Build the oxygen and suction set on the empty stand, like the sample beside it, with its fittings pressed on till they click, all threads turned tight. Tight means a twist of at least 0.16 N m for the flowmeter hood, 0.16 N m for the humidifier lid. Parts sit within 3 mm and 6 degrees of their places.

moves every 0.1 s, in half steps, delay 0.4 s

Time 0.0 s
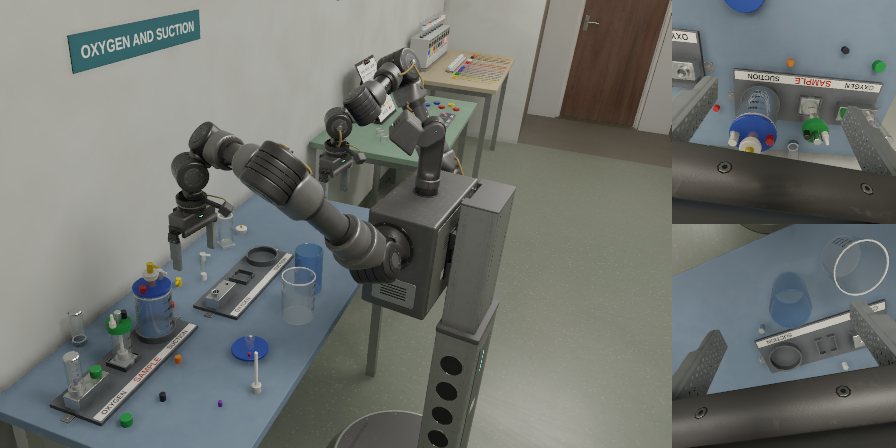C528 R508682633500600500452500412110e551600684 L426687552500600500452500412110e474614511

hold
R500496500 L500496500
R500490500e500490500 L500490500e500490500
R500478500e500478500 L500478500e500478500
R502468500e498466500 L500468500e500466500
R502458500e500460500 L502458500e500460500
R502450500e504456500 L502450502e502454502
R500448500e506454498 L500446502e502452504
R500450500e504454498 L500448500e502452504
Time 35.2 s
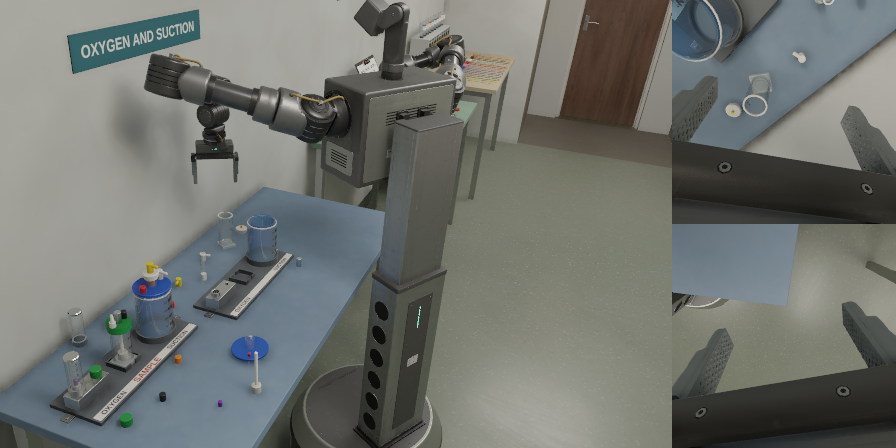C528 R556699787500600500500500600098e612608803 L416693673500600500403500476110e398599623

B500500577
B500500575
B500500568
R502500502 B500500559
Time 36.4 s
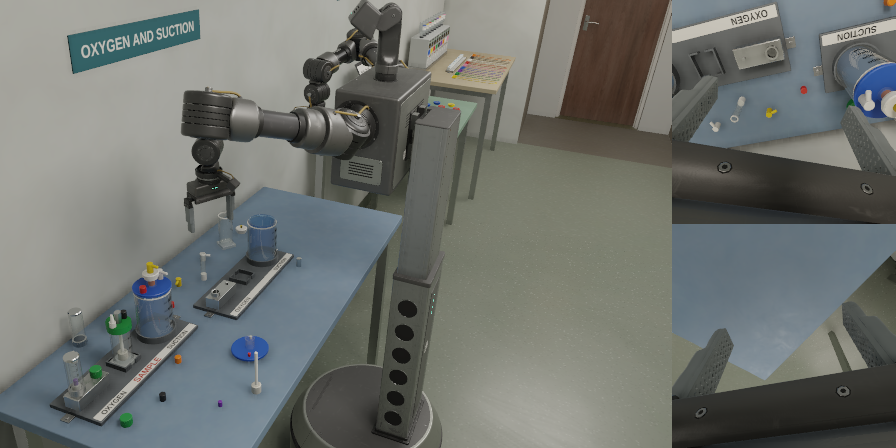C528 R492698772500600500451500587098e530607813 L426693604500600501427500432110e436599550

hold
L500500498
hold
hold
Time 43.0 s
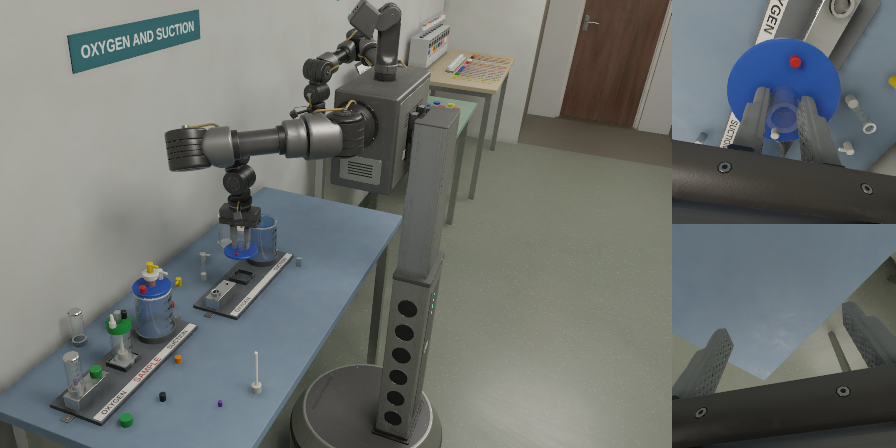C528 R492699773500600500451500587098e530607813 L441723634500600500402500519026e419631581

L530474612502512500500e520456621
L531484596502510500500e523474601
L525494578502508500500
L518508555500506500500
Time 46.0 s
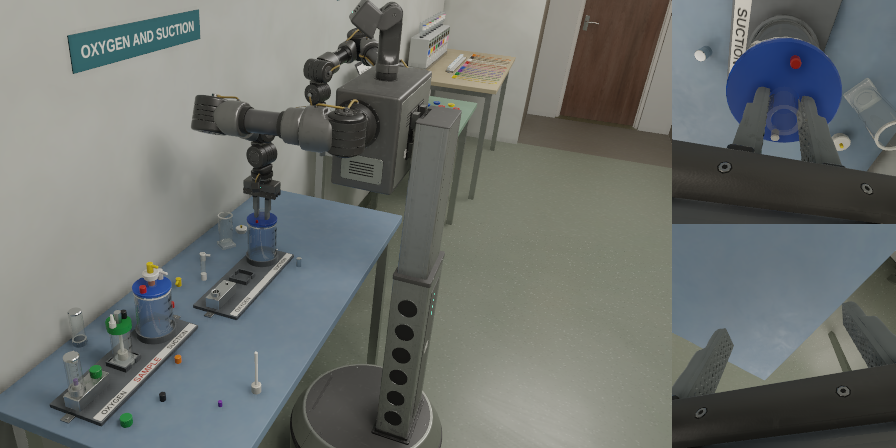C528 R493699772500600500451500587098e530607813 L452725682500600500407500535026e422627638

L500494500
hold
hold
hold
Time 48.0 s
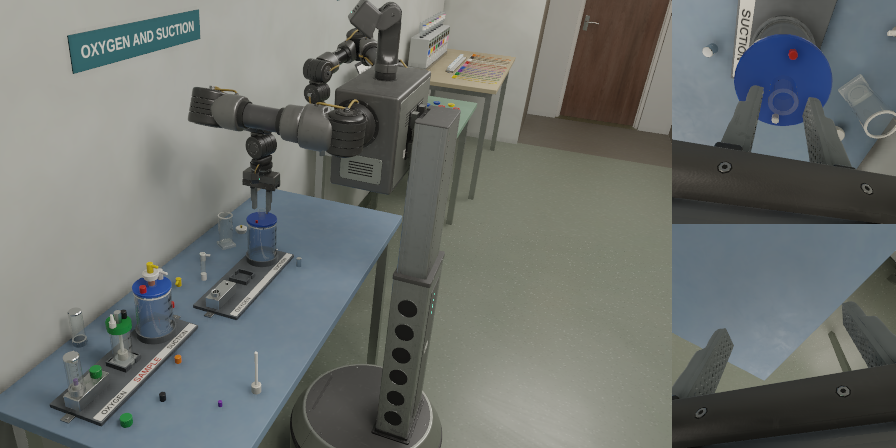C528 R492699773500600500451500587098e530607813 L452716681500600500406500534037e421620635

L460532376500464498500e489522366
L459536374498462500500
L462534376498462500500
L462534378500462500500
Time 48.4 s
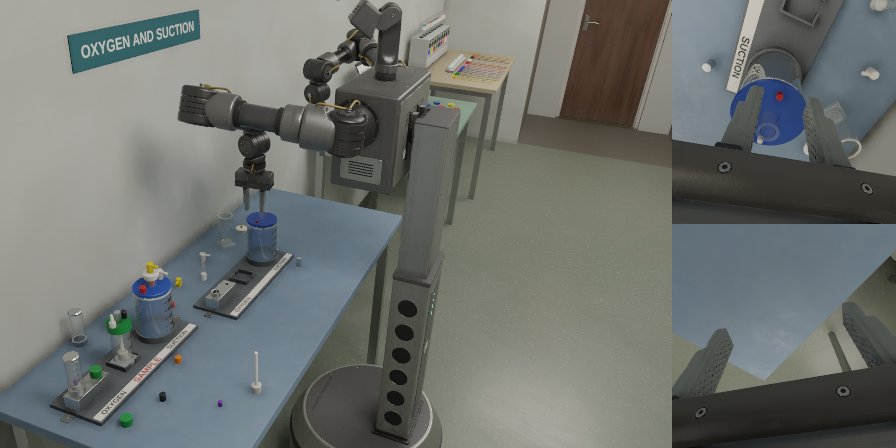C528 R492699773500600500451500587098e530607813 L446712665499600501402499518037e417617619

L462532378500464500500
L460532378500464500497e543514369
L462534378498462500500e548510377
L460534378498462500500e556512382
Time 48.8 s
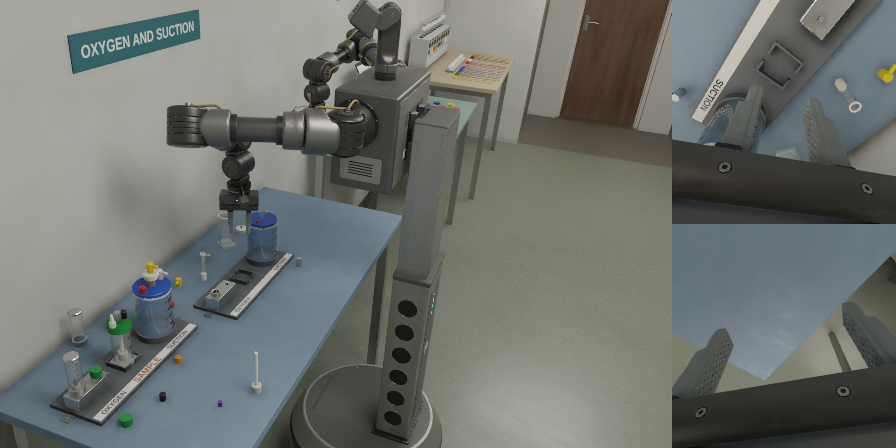C528 R492699773500600500451500587098e530607813 L438719640500600500400500491037e417622591

L460532378500462500500e563510392
L460534376500462502500
L462532378500464502500
L460532378498464500500
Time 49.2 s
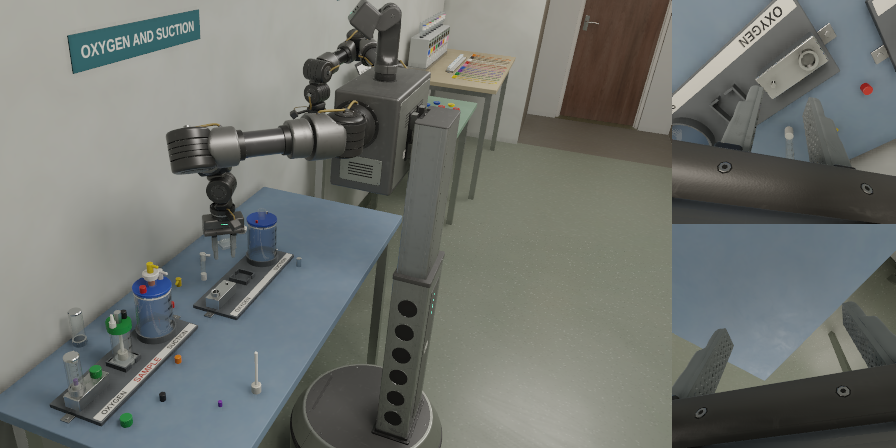C528 R492699772500600500451500587098e530608813 L431726615501600500406501466035e425626563

L460534380500464500500
L460538382500462502500
L464550384498464502500
L467562396498468500500
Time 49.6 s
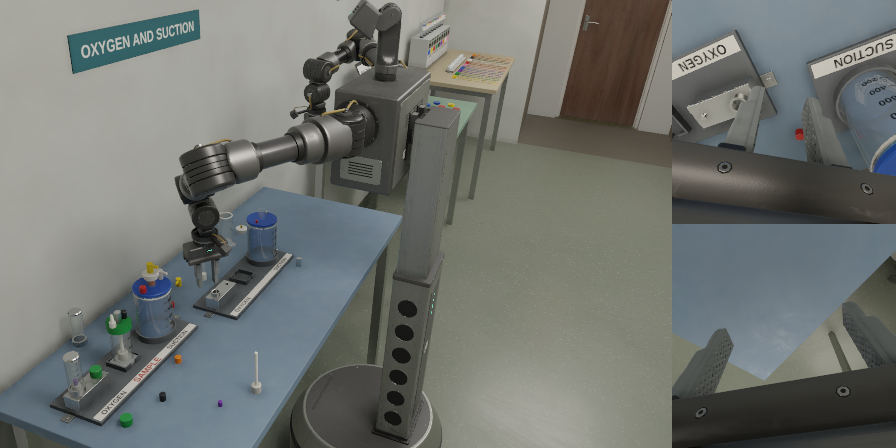C528 R492699772500600500451500587098e530607813 L423733590500600500419500442034e439628542

L475572420500476500500
L480574445500482500500
L488560471
L495542486500496502500
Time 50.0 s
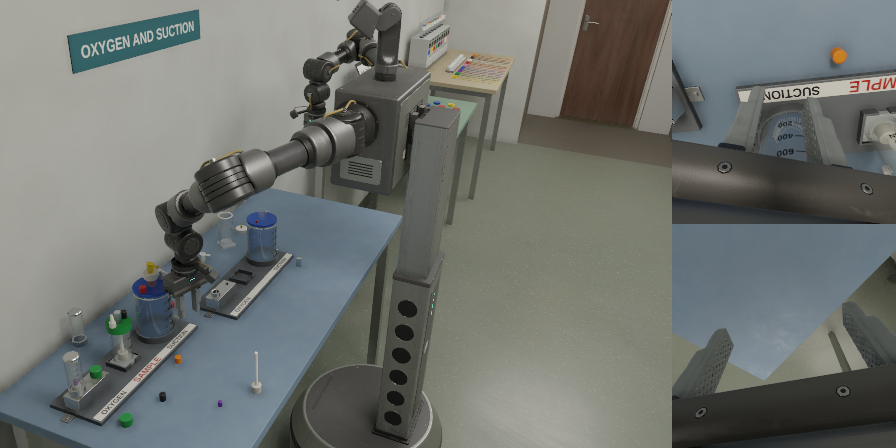C528 R492699772500600500451500587098e530607813 L415741565500600500436500423034e448631533

L500520496500498502500
hold
L500500500
hold
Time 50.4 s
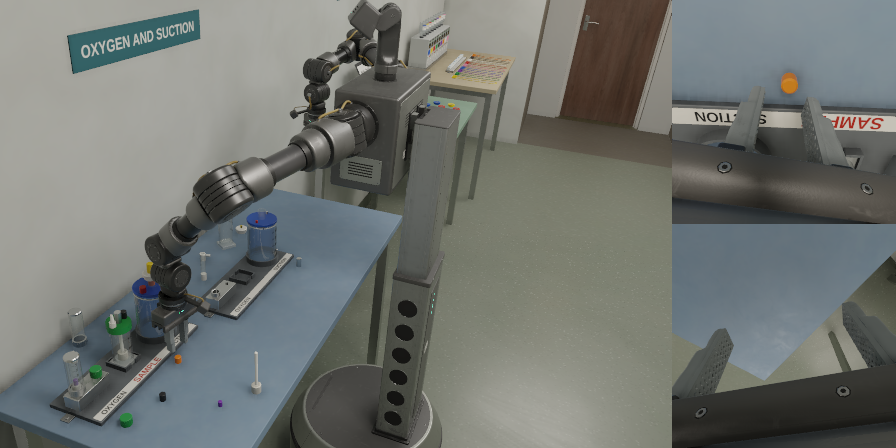C528 R492699772500600500451500587098e530607813 L411756552501600500447501415034e446638536

hold
L500510500
L502520498
L502526498
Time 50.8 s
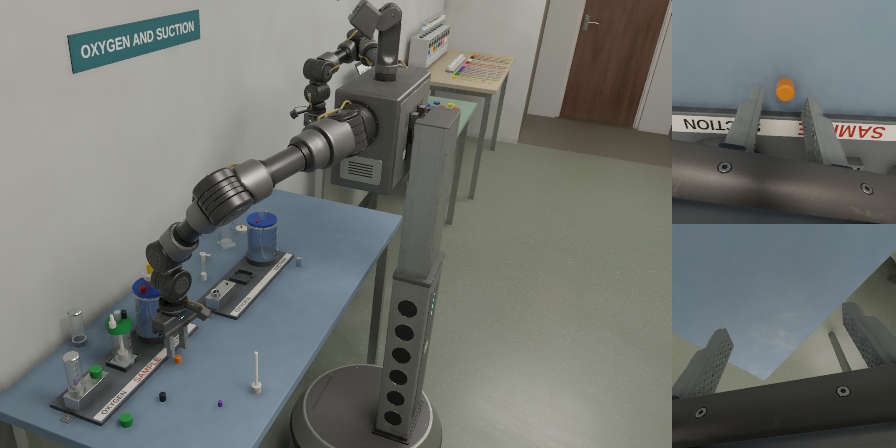C528 R492699772500600500451500587098e530607813 L411758552500600500448500415034e446640536

L500522498
L500514500
hold
hold
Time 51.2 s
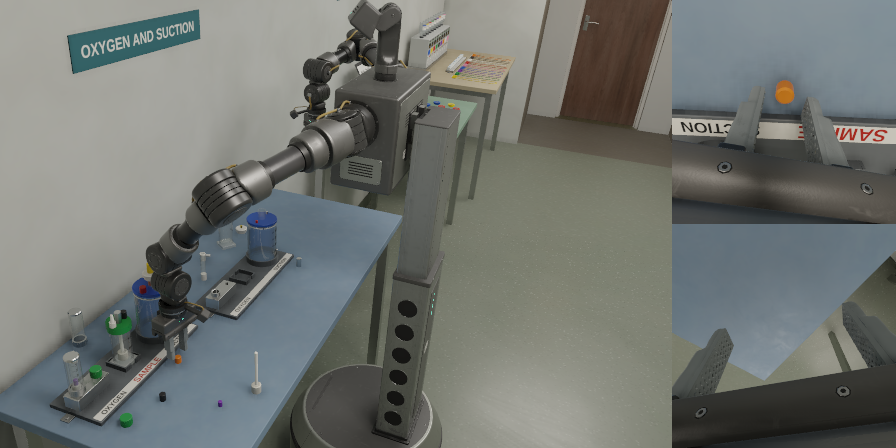C528 R492699772500600500451500587098e530607813 L411760552500600500448500415034e445641537

L502500500500500500479
L502500500
hold
hold
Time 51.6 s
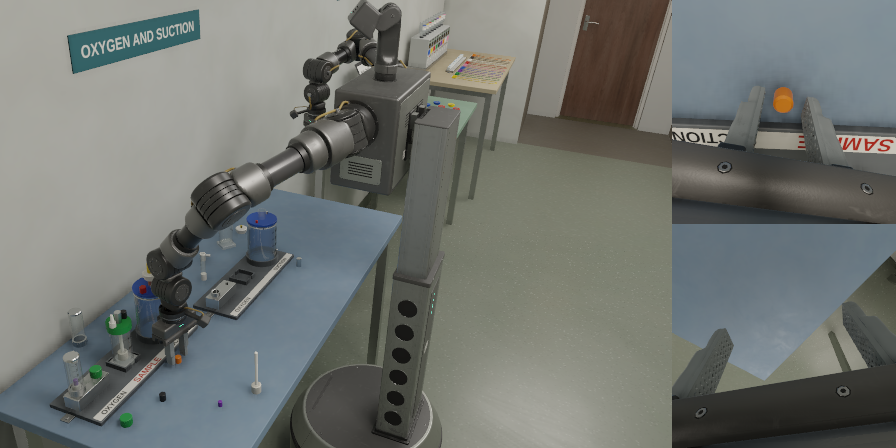C528 R492699772500600500451500587098e530607813 L410763551500600500448500415034e445643539

hold
hold
hold
L500500500500500500497
hold
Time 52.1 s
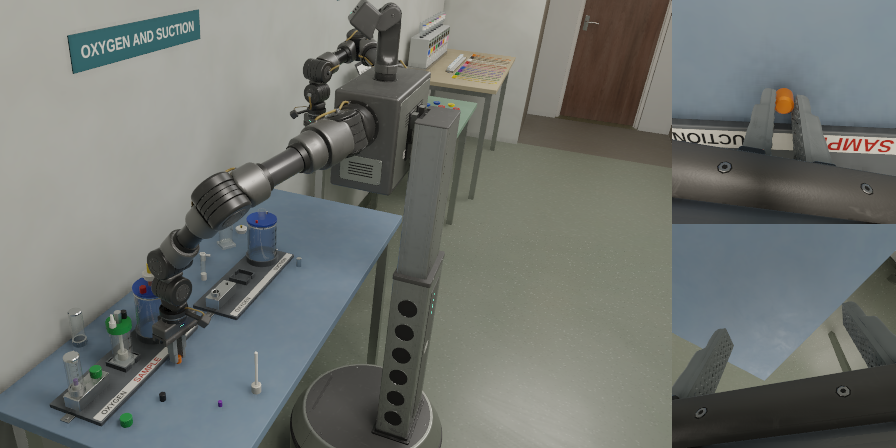C528 R492699772500600500451500587098e530607813 L411763551500600500448500415016e445643538

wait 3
L500484502
L503464508500502500500
L505432520500506500500
L513410537500514500500
L520402565500522500500e516450477
L530410588500530500500e503460492
L533428610500538500500e483474513
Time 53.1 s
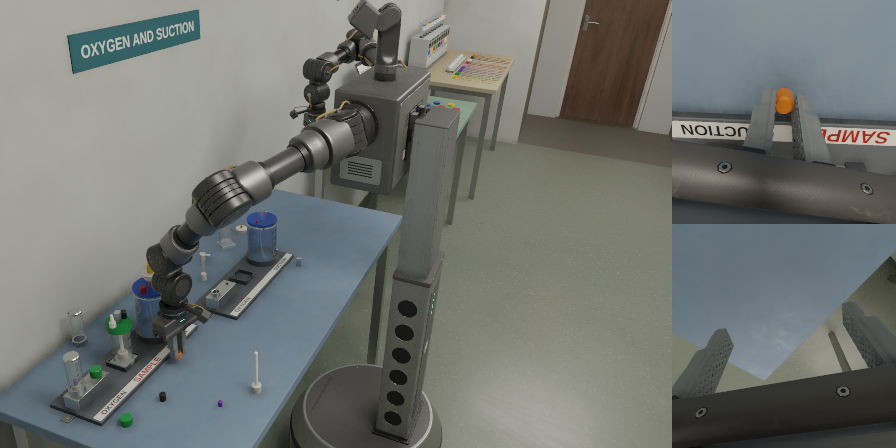C528 R492699772500600500451500587098e530607813 L411759552500600500447500415016e445641537

L538448622500542498500e464486532
L539458630500544498500e449488548
L541460626500544500500
L541460628500544500500
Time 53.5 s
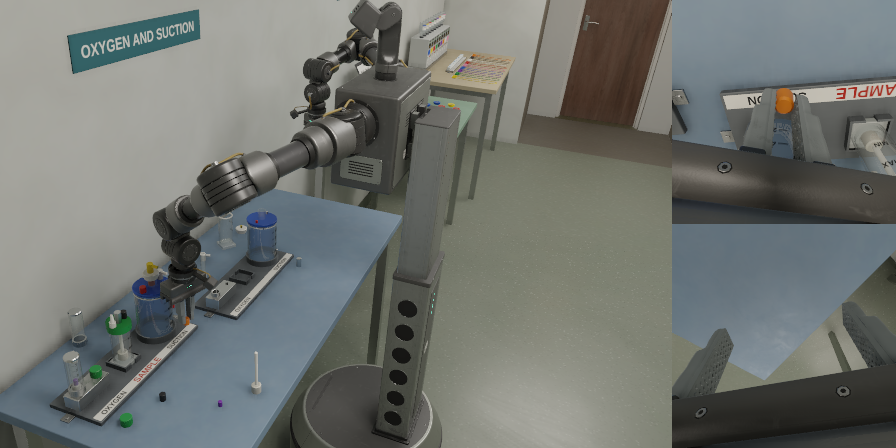C528 R492699772500600500451500587098e530607813 L416740566499600500434500425016e449632532

L543462625500542498500
L543462627500544498500e429486607
L541462628500544500500e432482617
L541462626500544500500e438478626
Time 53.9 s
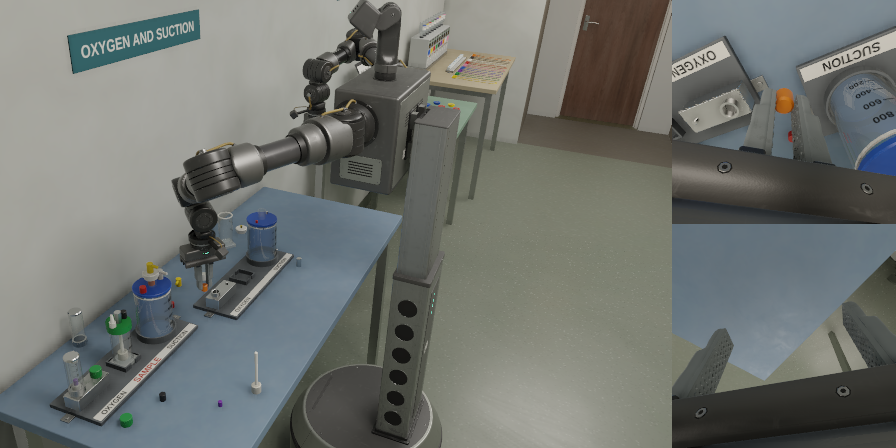C528 R492699773500600500451500587098e530607813 L423731592499600500414499449016e440629541

L541460626500542498500
L541460628500544498500
L540462624500544500500
L543460627502544500500e484462651
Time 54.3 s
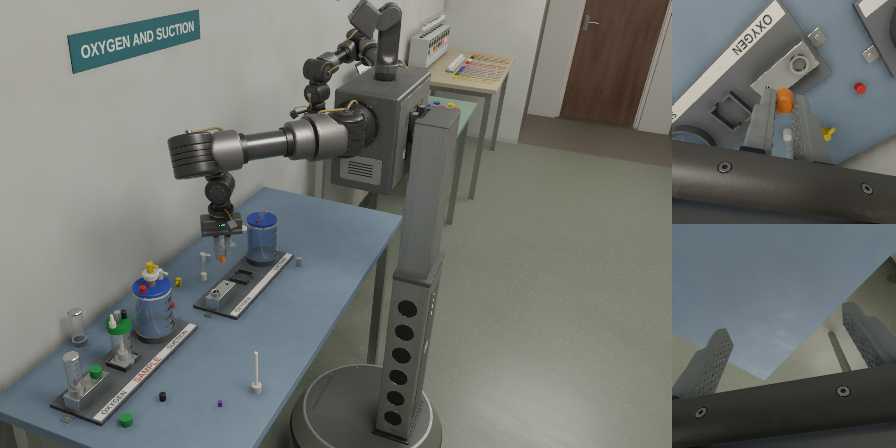C528 R492699772500600500451500587098e530607813 L431723618499600500403499478016e426627561

L543460625502542500500e498446652
L540462622500542500500e510446644
L540464620500542500500e519460633
L535470606500536498500
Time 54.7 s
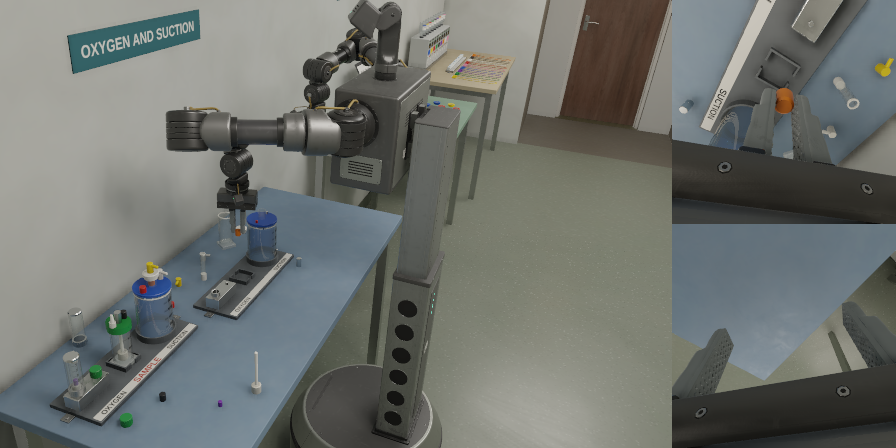C528 R492699772500600500451500587098e530607813 L439715643500600500400500509016e417622590

L528482586500530498500
L518498561502522500500
L513510543502516500500
L508516526502510500500
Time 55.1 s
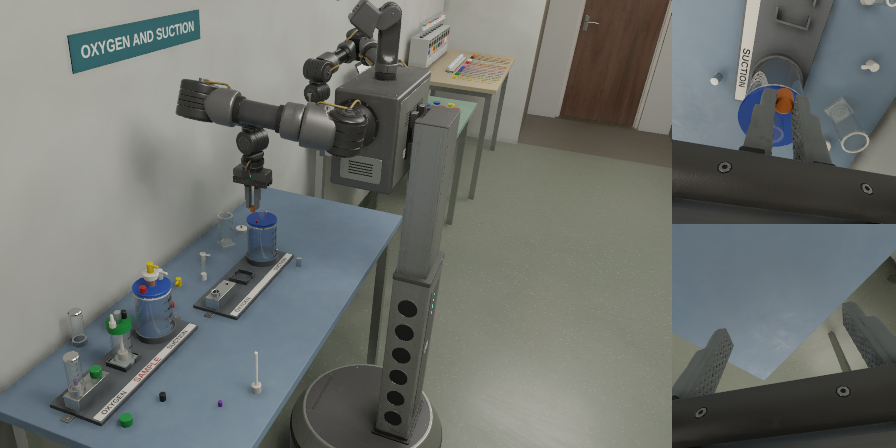C528 R492699773500600500451500587098e530607813 L448708668500600500407500537016e418612620

L505516516
L502510506500502500500
hold
hold
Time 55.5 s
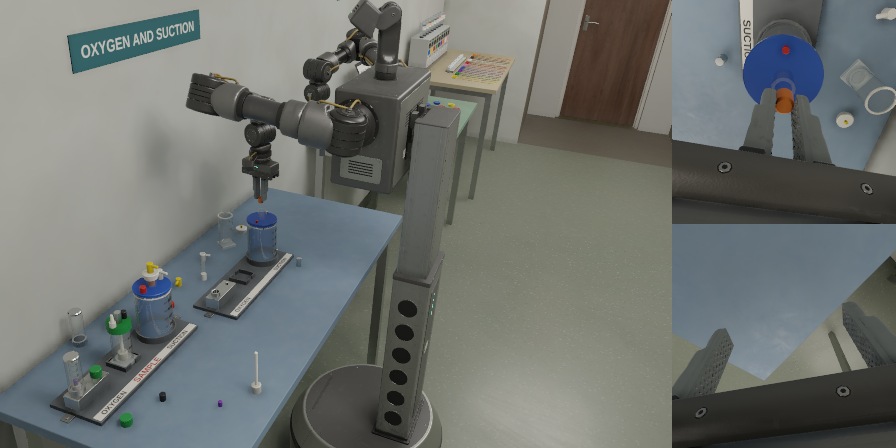C528 R492699773500600500451500587098e530607813 L451708681500600500414500551016e422612634

hold
L500500500
L500506500
L502516498
L502524498
L502530498
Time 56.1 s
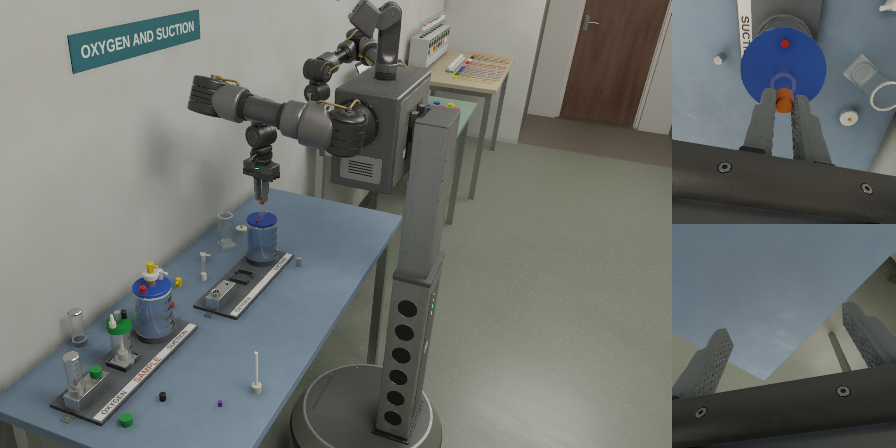C528 R492699773500600500451500587098e530607813 L452709682500600500415500552016e422614636

L500530500
L500522500
L500512500
L502506500
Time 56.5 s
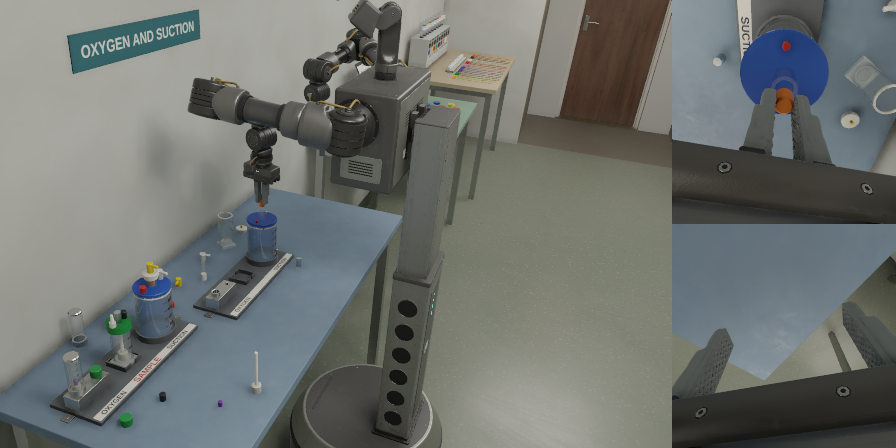C528 R492699773500600500451500587098e530607813 L452712682500600500415500552016e422616636

hold
hold
hold
L500500500500500500511
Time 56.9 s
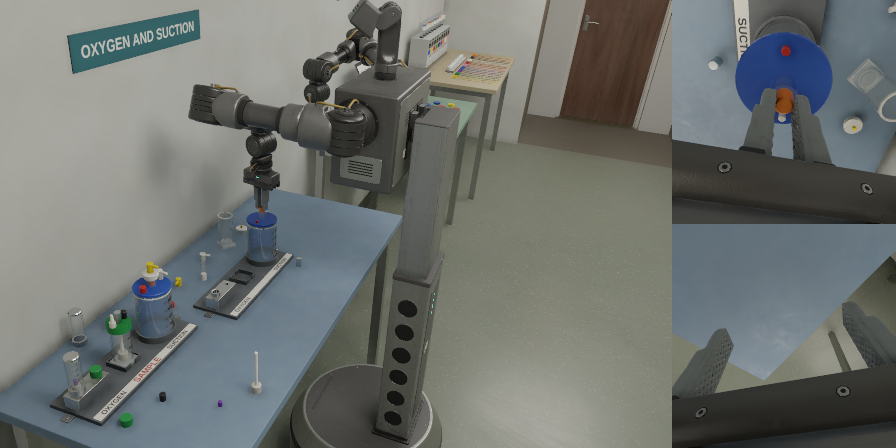C528 R492699773500600500451500587098e530607813 L452717682500600500415500552016e422620637

hold
hold
hold
L498492496
L493478492500502500500
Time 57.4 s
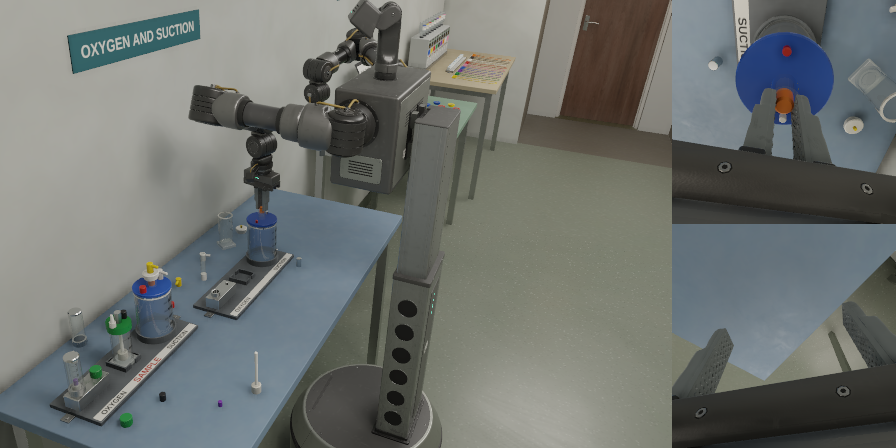C528 R492699773500600500451500587098e530607813 L452717682500600500415500552020e422620637

L483470479500504500500
L467472460500508500500
L446490438500514500503
L431520420500518500500
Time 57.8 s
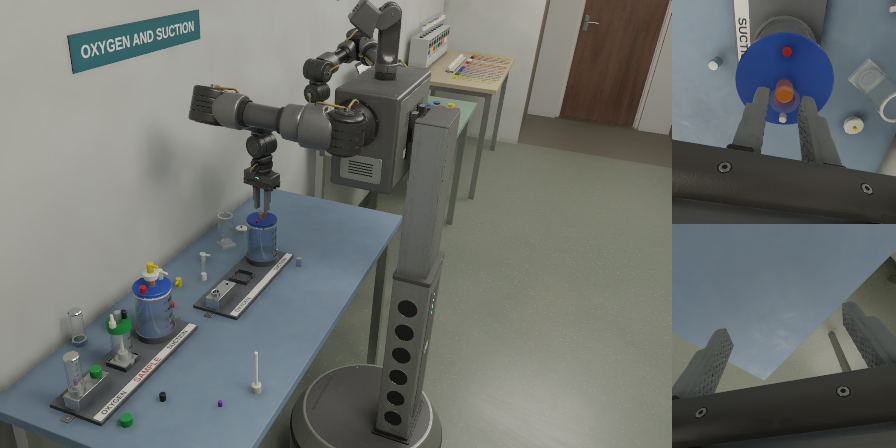C528 R492699773500600500451500587098e530607813 L452717681500600500415500552027e422620637

L422546411500518500500
L420558407500520500500e485532395
L420562407500520500500e491530398
Re500498500 L422562411500520502500e498530408
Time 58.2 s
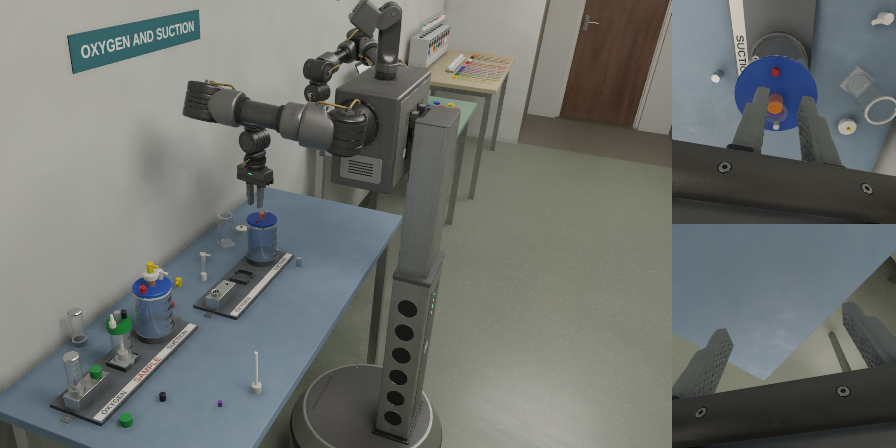C528 R492699773500600500451500587098e530607813 L446712674500600500418500557027e419616627

L422562411500520502504e504530414
L422562409500520502500e507532421
L422562411500520500500e509532429
L422564409500520500500e513546431
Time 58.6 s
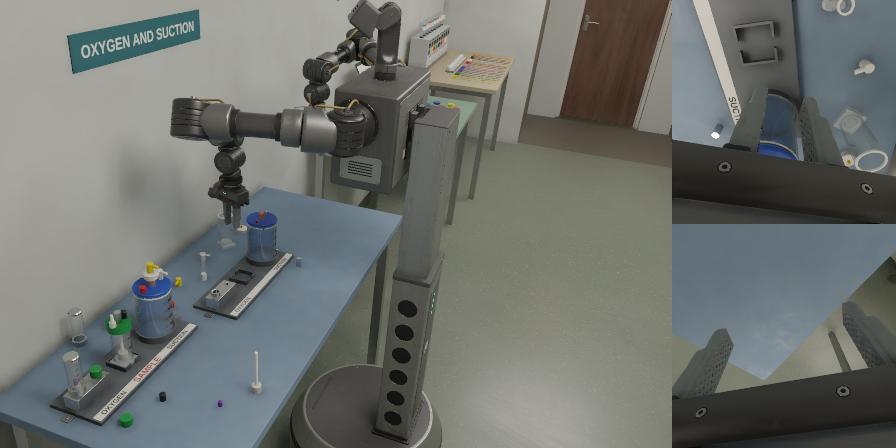C528 R492699772500600500451500587098e530607813 L429723656501600500426501568030e416622605

L422562413500520502500
L422566409500520502500e517546451
L428566419500518502500e516550467
L439568430500514500500
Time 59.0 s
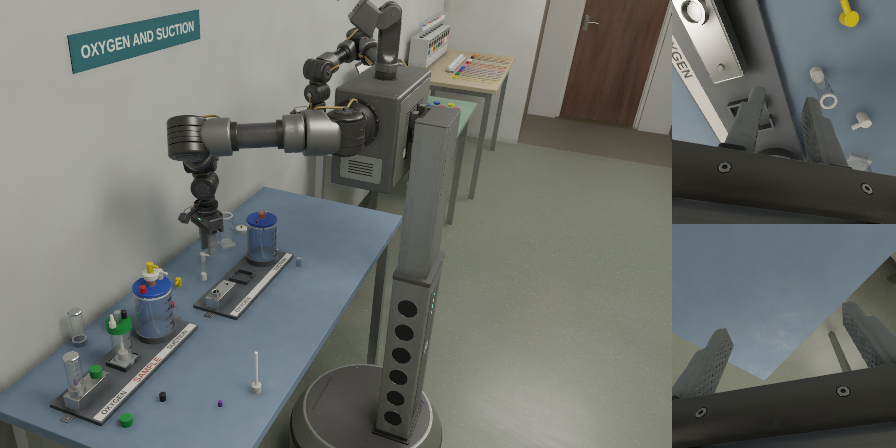C528 R492699772500600500451500587098e530607813 L414736637501600500436500577034e417629589

L457562453500510500500
L474546474500508502500
L489528491
hold
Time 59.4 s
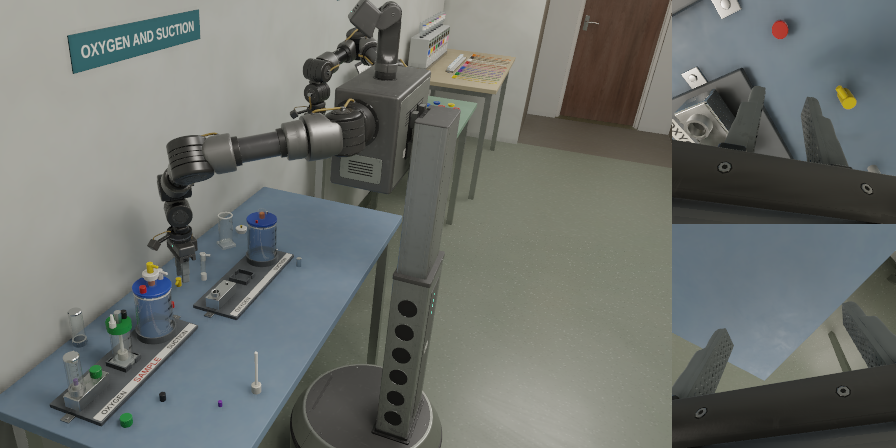C528 R492699772500600500451500587098e530607813 L398749619500600500447500585034e420638579

hold
hold
L500500500
L500502500
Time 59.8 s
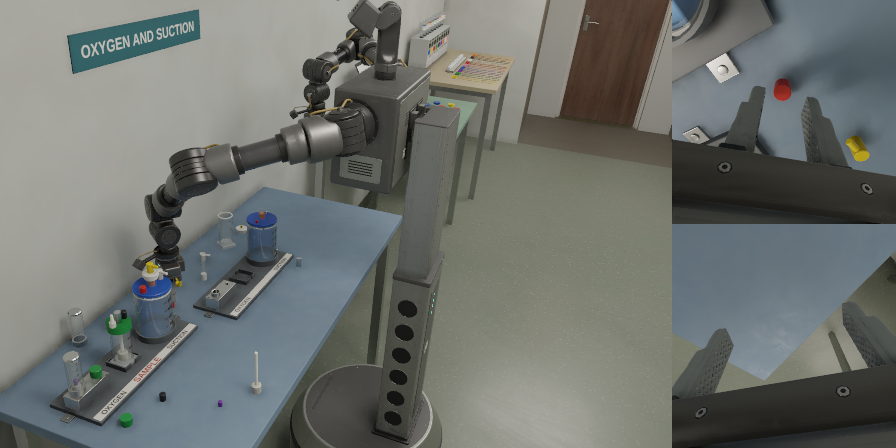C528 R492699772500600500451500587098e530607813 L392759612500600500452500588034e422645580

L500514500
L502524498
L502530498
L500526498
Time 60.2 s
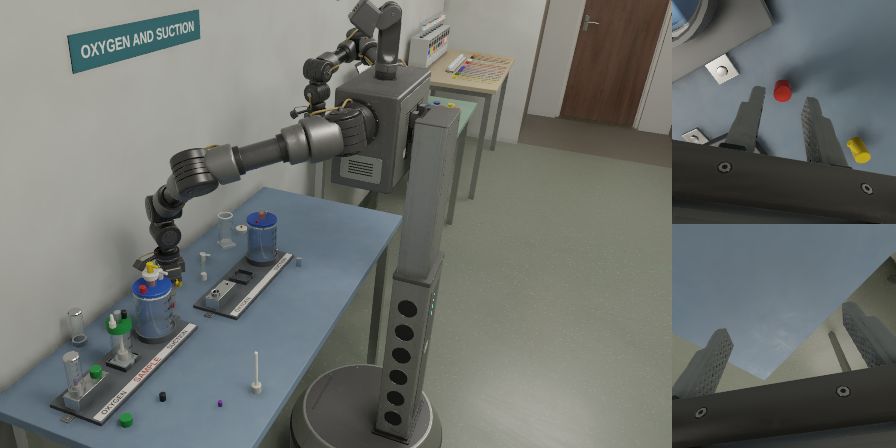C528 R492699772500600500451500587098e530607813 L392759612500600500452500588034e422645580

L500518500
hold
hold
L502498500500500500466
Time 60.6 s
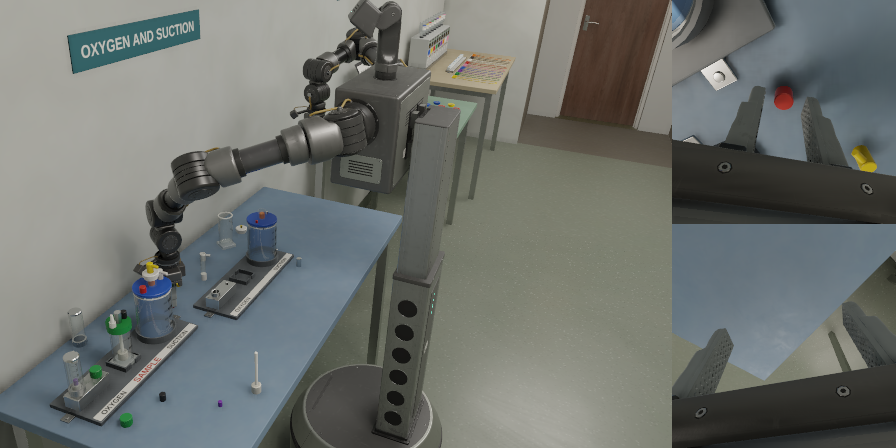C528 R492699773500600500451500587098e530607813 L392763612500600500452500588034e422648582

hold
hold
hold
hold
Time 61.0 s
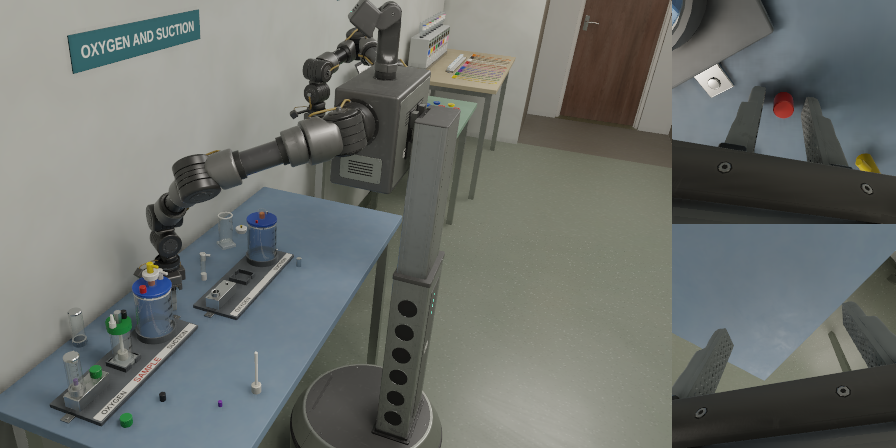C528 R492699773500600500451500587098e530607813 L392766612500600500452500588034e422650583

hold
L500484500
L500462500
L498428502
L502400502
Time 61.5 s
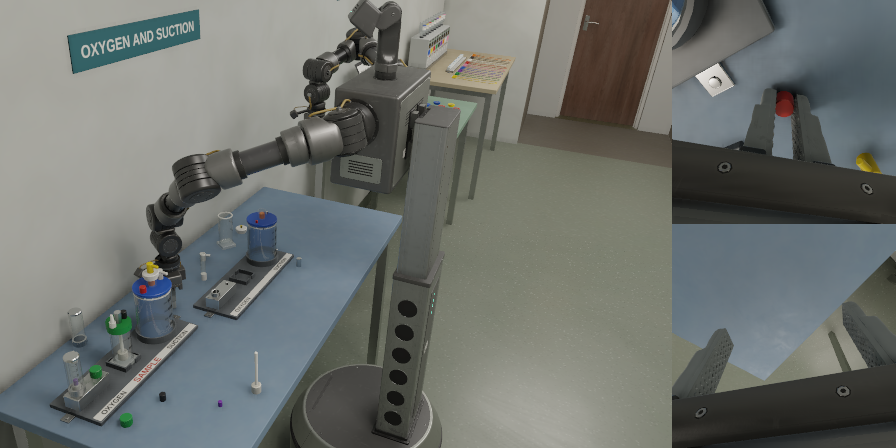C528 R492699772500600500451500587098e530607813 L392765612500600500452500588015e422650583

L511386511
L526390524500498498500
L550412551500494498500e494444498
L571430575500494498500
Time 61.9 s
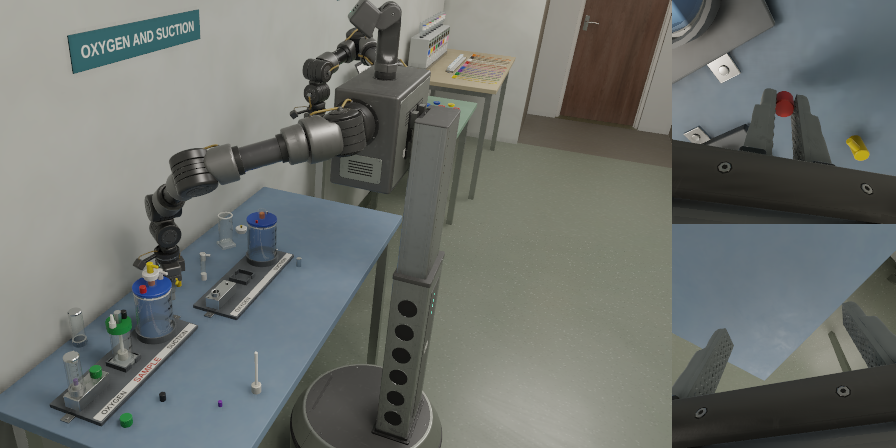C528 R492699772500600500451500587098e530607813 L392755612499600500452500588015e422645579

L584446593500494498500
L589452596500492498500
L591454598500492498500
L591454596500492500500e483482581
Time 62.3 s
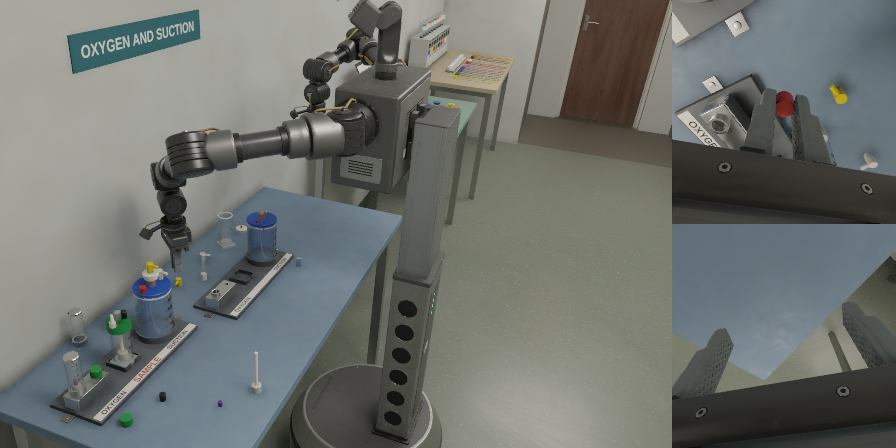C528 R492699772500600500451500587098e530607813 L399735619500600500450499587015e421631574

L591454596500492500500e484476595
L591454598500492500500e489474605
Re500500498 L591456594500492498500e495478611
L587456594500492498500e504464618
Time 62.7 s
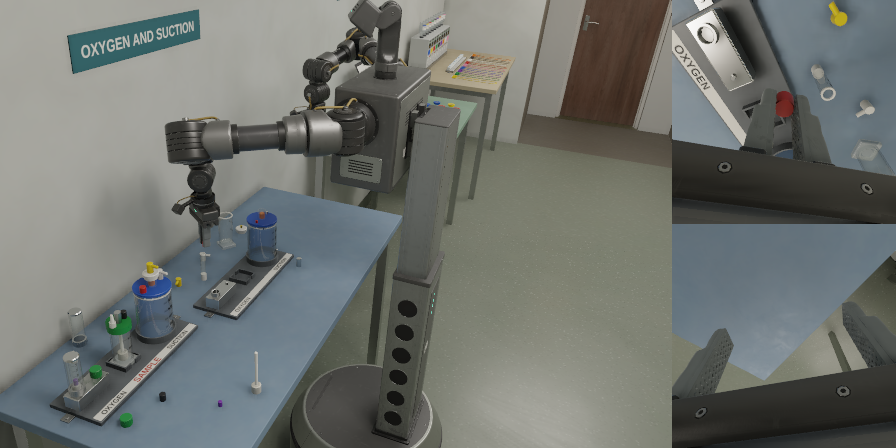C528 R492699773500600500451500587098e530607813 L416725639500600500446500584015e418627583

L578466583500492498500e512456615
L565474568
L547494549500496498500
L532512534
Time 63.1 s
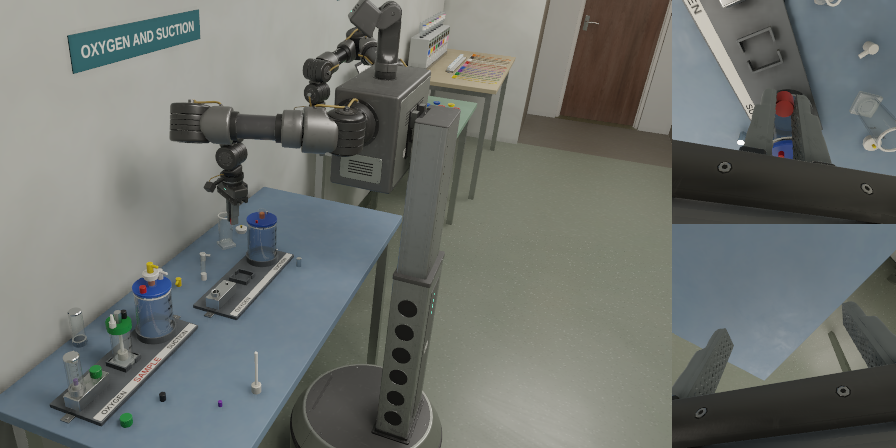C528 R492699773500600500451500587098e530607813 L435716658499600500441499581015e416622604

L519520519500498500500
L509518509
L502510504
hold
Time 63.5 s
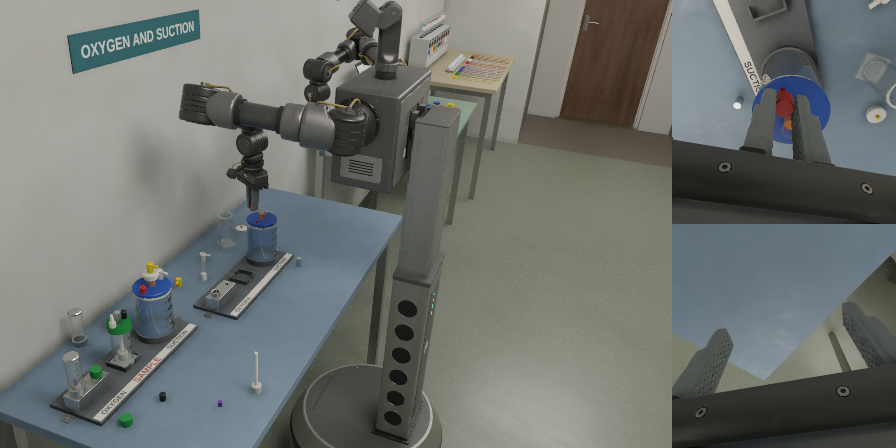C528 R492699773500600500451500587098e530607813 L447712671500600500438500579015e418616623

hold
hold
L500508498
L502518498
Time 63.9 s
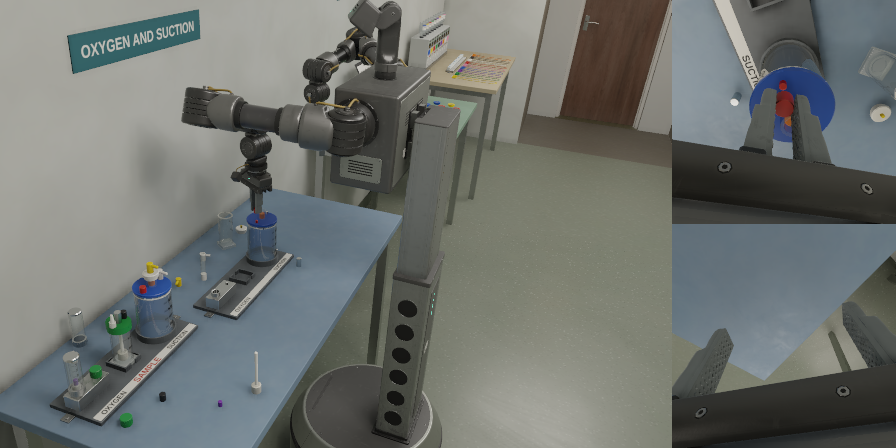C528 R492699773500600500451500587098e530607813 L448715673500600500438500578015e419619628

L502530498
L500534500
L500532500
L500526500
L502522500
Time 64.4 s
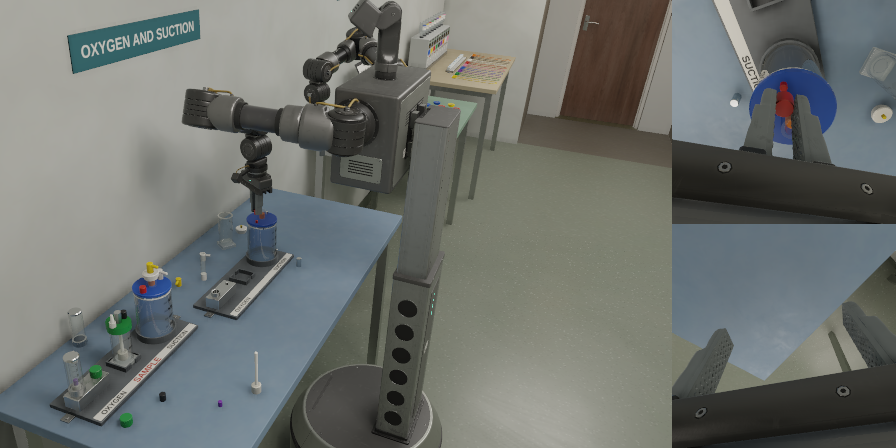C528 R492699773500600500451500587098e530607813 L449717673500600500438500578015e419621628

L500524500
L500526500
L500532500
L500534500
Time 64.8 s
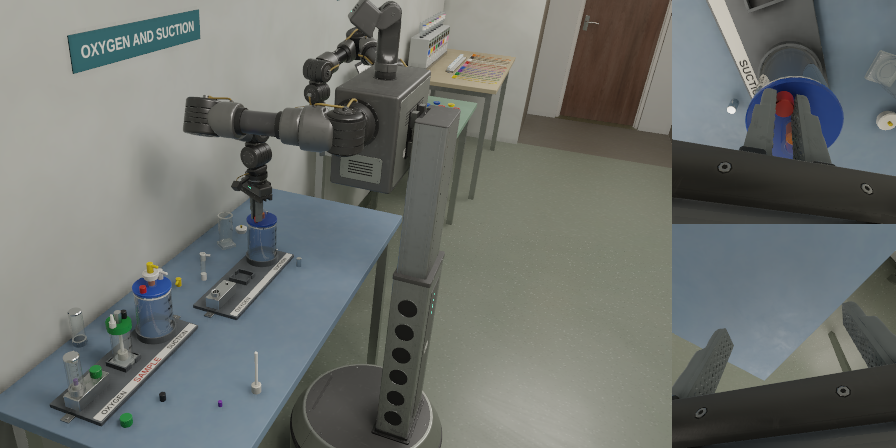C528 R492699773500600500451500587098e530607813 L449723673500600500438500578015e419626628

hold
hold
hold
hold
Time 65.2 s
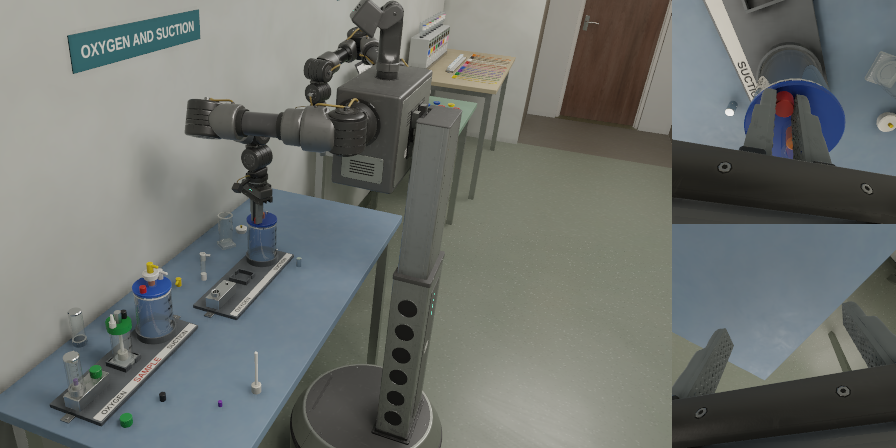C528 R493698772500600500451500587098e530607813 L449724673499600500438499578016e419628628

L500516500
L500506500
L500500500
L500494500
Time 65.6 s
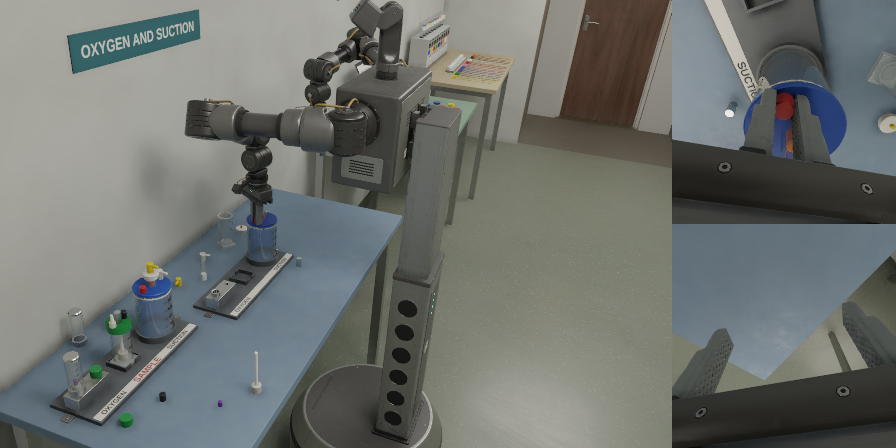C528 R493699772500600500451500587098e530607813 L449725673499600500438500578015e419628629

hold
hold
hold
hold
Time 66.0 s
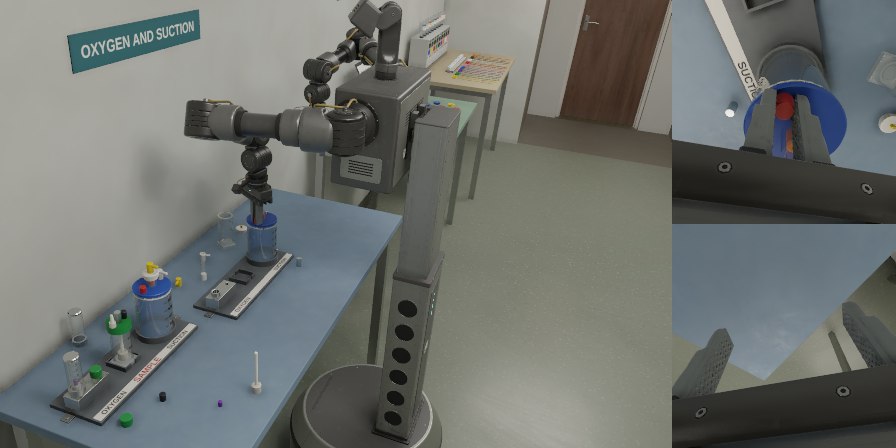C528 R492699773500600500451500587098e530607813 L449725673500600500438500578015e419628629

hold
L500502498
L500502498502498500512
L502502498
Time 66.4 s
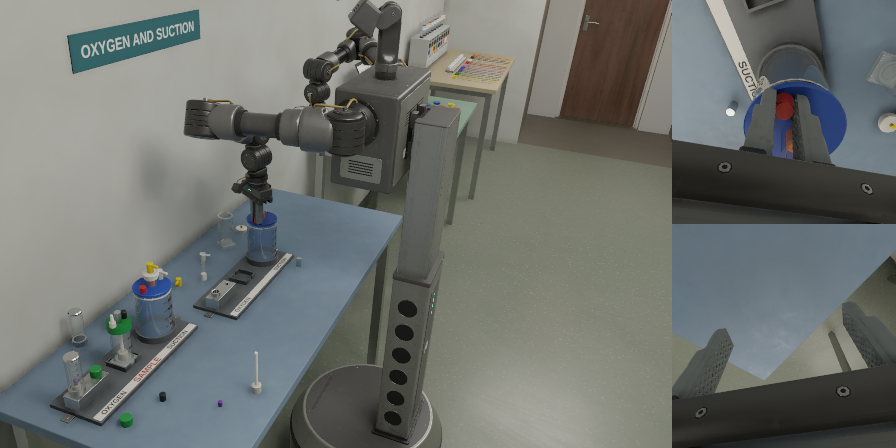C528 R492699773500600500451500587098e530607813 L449724673500600500438500578015e419628629

L502500500500500500500
hold
L498498500
L500488500
